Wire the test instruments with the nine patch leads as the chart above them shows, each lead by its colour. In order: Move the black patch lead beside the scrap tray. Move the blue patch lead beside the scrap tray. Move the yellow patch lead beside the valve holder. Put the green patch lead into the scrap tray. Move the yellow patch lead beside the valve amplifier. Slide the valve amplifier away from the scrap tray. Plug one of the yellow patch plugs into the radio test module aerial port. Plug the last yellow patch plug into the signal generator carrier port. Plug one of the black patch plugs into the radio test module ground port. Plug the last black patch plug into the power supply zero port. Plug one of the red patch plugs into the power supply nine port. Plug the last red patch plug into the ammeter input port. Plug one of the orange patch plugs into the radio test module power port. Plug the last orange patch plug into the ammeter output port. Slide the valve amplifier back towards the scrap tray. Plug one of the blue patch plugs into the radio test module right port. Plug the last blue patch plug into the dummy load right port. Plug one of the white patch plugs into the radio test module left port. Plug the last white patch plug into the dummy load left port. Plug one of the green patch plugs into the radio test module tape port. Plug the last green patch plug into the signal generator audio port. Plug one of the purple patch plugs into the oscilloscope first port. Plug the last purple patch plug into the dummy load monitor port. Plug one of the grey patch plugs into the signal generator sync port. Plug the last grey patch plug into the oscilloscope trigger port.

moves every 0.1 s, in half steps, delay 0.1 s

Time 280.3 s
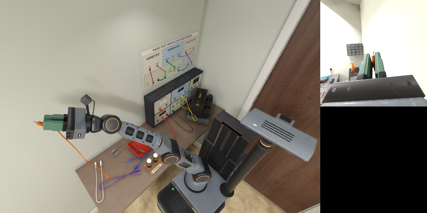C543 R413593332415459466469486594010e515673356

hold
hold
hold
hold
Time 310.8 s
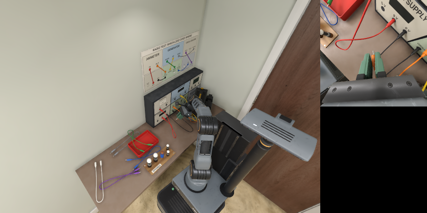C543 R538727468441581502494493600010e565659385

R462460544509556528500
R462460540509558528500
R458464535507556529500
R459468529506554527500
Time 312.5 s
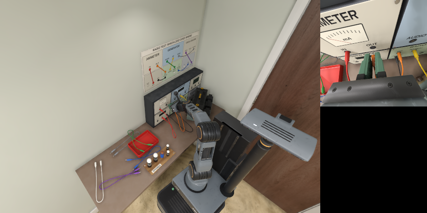C543 R523714483442554560572500570010e563656374

R493500507
R493500507
R493500507
R494500506
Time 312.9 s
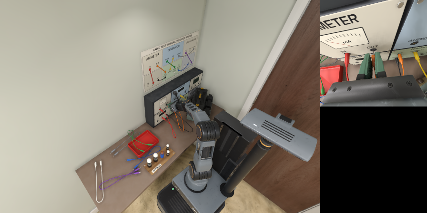C543 R521714484441555559571500570010e562656376

R494500506
hold
hold
hold
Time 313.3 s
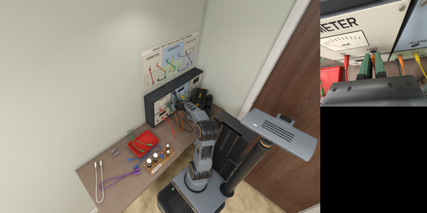C543 R520714485442556559571500570010e562657377

hold
R493498507
R488498510
R486498514
R484498515
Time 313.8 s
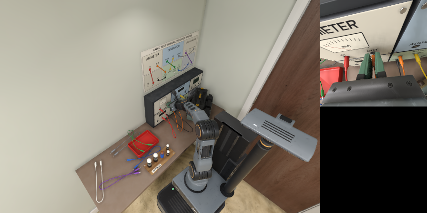C543 R519714486442556559571500570010e562657378

R480498518
R478498522
R478498522
R480498518
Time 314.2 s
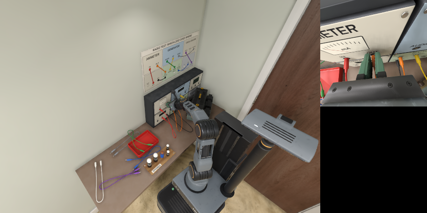C543 R519714487442557559571500570011e561657379

hold
hold
hold
hold
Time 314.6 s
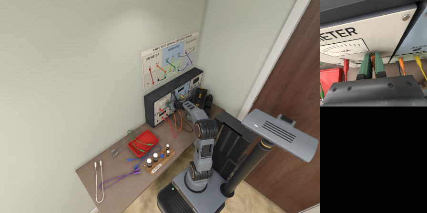C543 R518714487442557559571500570010e561657380

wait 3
R484498513
R493498507
R500500500503500501514
R502500499
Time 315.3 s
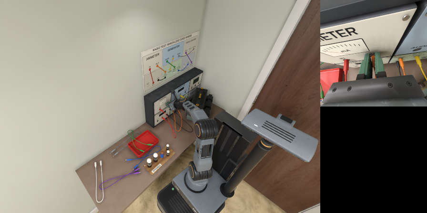C543 R518714487442556559571500570010e561657379

R502500499501500502500
hold
hold
hold
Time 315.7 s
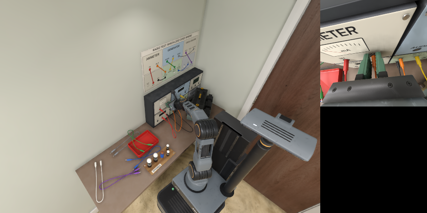C543 R518714487442556559571500570023e561657379

hold
hold
R501498497
R508486490502498499500
R517476482505494497500
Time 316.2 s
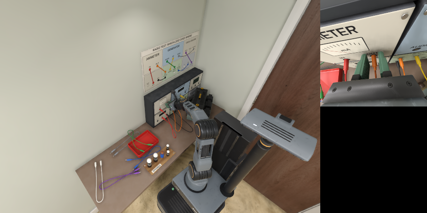C543 R519714487442556559571500570024e561657379

R521474481511486488500
R518482483517476479500
R516488485521470474500
R518492483525466472500
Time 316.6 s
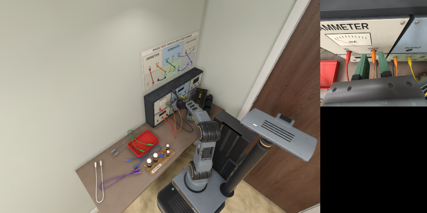C543 R523709483440557556558482579024e563656374

R518494483526462471500
R518496483525458469500
R516498485525456469500
R514500486527454468500
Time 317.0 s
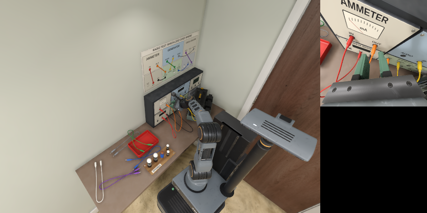C543 R527708479437560549527457586024e564656373

R513502487527454468500
R514500488527454468500
R513500491527452468500
R513500491527450468506
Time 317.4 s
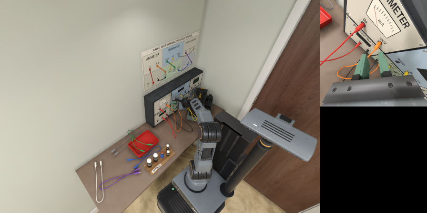C543 R529708477436565541491441580024e564656373

R513502491525450469500
R512502492526450471514
R512502492526450471500
R514500493526450471523
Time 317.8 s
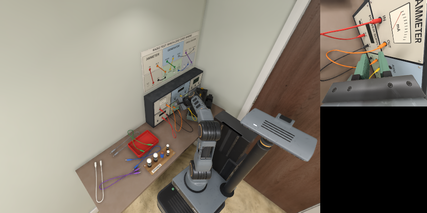C543 R532709475438572531451434557029e564656376

R516500492526448471500
R516502492525448472515
R516502492525450472500
R518500491525448472511
